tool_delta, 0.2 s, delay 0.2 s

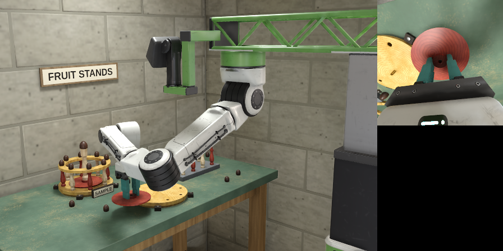R -214 553 1423, 0 100 0, -69 0 -73, 34. Base. Camera 625, 0 21 98, 100 1 0

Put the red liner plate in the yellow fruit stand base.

R479404485500500500466 B500500500
